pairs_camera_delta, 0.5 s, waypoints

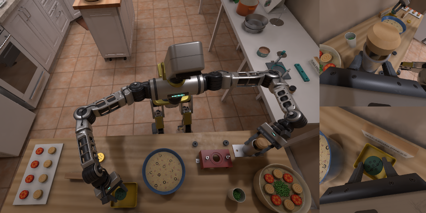R -190 421 722, 39 73 56, -72 62 -30, 53. L 426 192 694, -67 67 32, -52 -73 44, 51. Base. Camera 911, -5 -49 -87

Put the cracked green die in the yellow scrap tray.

R: position x=+9 y=+29 z=+42 rotation rx=-0.1 ry=-0.3 rz=+0.2 grip=-9 | L: position x=+0 y=-1 z=-1 rotation rx=-0.1 ry=-0.1 rz=+0.1 grip=-16
